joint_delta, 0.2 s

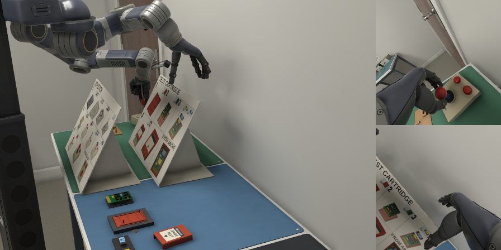R joints -28 96 76 124 -65 -101 -92, 393 -331 322, 0 0 -100, 100 0 0, 96, tips 15 -12 123, 21 106 124, 4 106 125, -13 107 122, -28 104 102. L joints 19 57 -79 77 24 -114 123, 518 162 111, 1 0 -100, -26 -97 0, 30, tips 15 -22 125, 24 -67 126, 7 -67 126, -10 -40 66, -21 -39 59. Torso joints 649. Base. Camera -440 -1483 666, 55 76 -34, 80 -59 -4

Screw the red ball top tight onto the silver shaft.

R500501498500499499500500t500500500 L572507429586483582383484t501486497i499503498m499503498r500500498l500500498 B500500500
